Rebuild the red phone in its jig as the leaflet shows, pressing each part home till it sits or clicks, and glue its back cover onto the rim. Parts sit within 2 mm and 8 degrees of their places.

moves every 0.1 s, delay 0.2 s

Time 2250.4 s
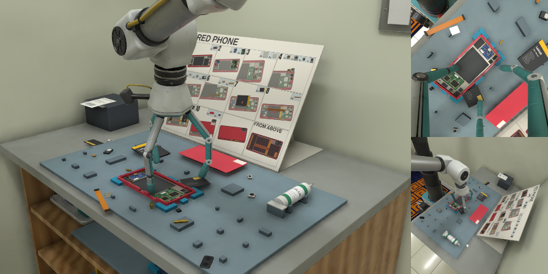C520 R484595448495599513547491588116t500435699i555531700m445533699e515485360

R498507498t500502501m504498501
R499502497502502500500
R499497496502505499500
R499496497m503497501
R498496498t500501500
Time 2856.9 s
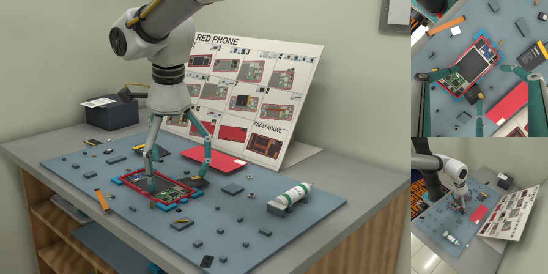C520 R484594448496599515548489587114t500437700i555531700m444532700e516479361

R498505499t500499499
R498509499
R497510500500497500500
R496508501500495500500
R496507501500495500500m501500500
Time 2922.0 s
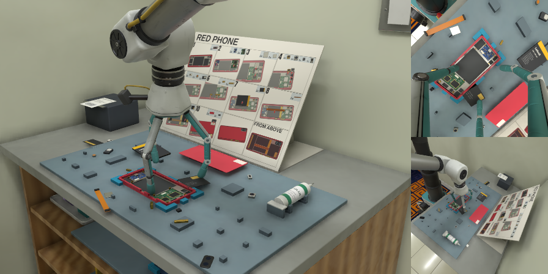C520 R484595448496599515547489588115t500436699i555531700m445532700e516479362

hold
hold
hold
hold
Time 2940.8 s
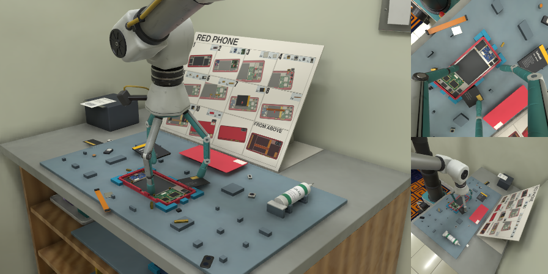C520 R483596449496599514543490590116t500436699i555531700m443531699e516479364

Rm504502501
R498507499501499501500m505502502
hold
hold
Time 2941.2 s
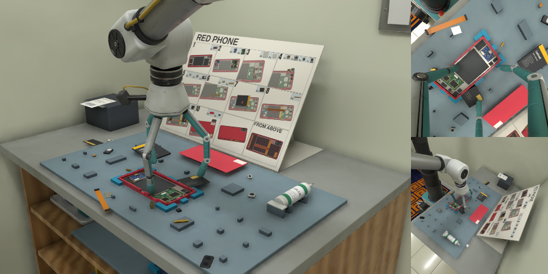C520 R483595449497599514543489589116t500435699i555531700m443531699e516479364

R498507499t500501500
Rm505503501
hold
Rm506503501
hold
R498506499
R499501498501502502500
R500496498501504502500
R500495498501504501500m505501501
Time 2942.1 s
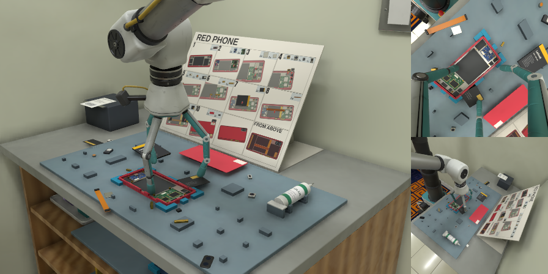C520 R483595449497599514544489589115t500436699i555531700m444532699e516479364

hold
Rm497498500
Rm495498499
hold
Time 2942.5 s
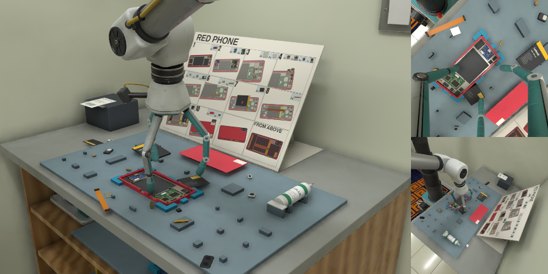C520 R484594448497599515547489587113t500436699i555531700m450534700e516479362

hold
R499505499
R498509499
R497511500500497500500
R496508501500494500500e499500509
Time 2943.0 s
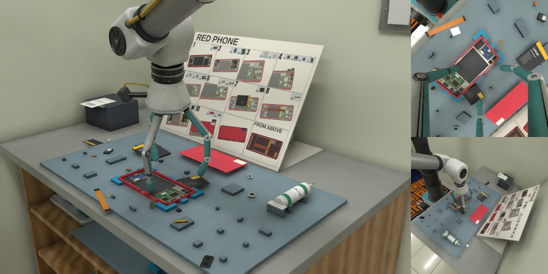C520 R484594448497599515547488587115t500436699i555531700m445532699e516479362

R496507501
Rt500499501
R498506500501499500500
hold
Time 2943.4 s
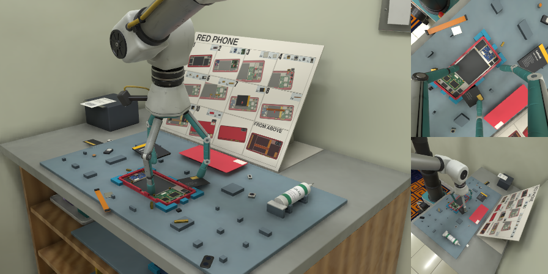C520 R483596448496599514543489589115t500436699i555531700m444532699e516479364

hold
Rm502501501
hold
hold
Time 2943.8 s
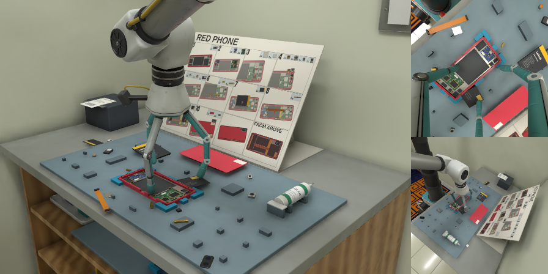C520 R483596449495599513543490590115t500436700i555531700m443531699e516479364

hold
Rm502502502
Rm503502502
hold
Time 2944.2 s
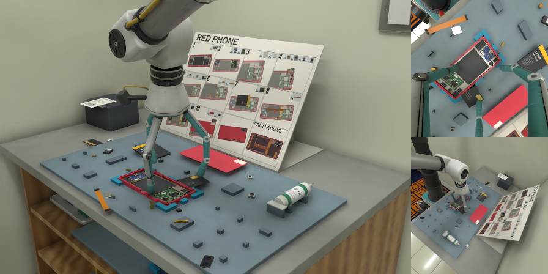C520 R483595449497599514543489590116t500435700i555531700m444531699e516479364

hold
Rt500501500
Rm503503501
hold
Rt500501500
R498506499
R500502498501502502500
R501497497501505502500
R501496498
R499496498
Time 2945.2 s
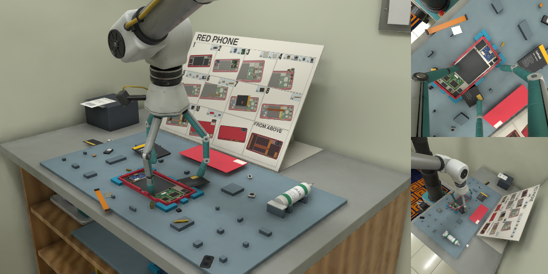C520 R483595448497599514544489589115t500436699i555531700m445532700e516479364

Rm499499500
R498499499500500500500m498498499
hold
hold
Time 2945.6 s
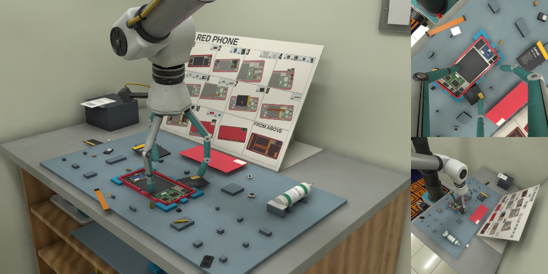C520 R484594448496599515547489587114t500436699i555531700m447534700e516478362

R498505500500500499500m499500500
R498509500
R496511500500497499500
R496508501500494500500
